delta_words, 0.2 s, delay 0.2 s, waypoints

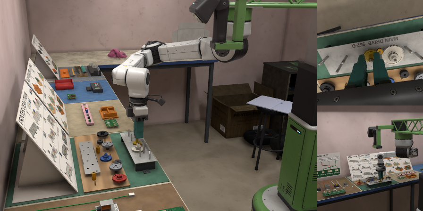R -68 547 1203, -1 100 1, 30 1 -95, 17. Base. Camera 626, 1 34 94, 100 -2 0

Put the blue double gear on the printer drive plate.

R left 94 up 12 near 61 cw 1 open 7 B500500500
